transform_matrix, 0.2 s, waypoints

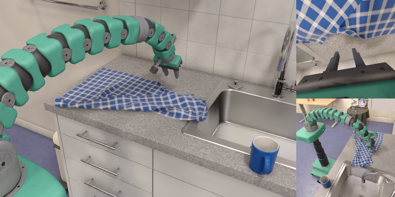R 883 -93 87, 50 2 -87, -2 100 1, 41. Camera -257 -625 713, 74 43 -51, 49 -87 -1
matrix: -0.867 -0.020 0.498 0.883 -0.015 1.000 0.016 -0.093 -0.498 0.006 -0.867 0.087; gripper: 0.041

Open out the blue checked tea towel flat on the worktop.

matrix: -0.876 0.006 0.483 0.879 0.006 1.000 -0.002 -0.144 -0.483 0.001 -0.876 0.082
